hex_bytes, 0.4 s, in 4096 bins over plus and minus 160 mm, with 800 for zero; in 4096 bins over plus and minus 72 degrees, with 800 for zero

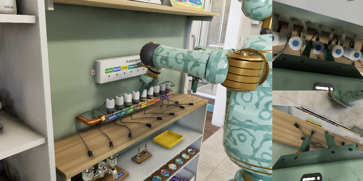R 357 373 1280, -4 100 0, -9 0 -100, 47. L 55 374 1175, -32 91 28, 66 0 75, 36. Base. Camera 515, 1 30 96, 100 -5 0

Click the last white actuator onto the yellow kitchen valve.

8038037FE80080080091D7FA7FF831800800800FFF800800800
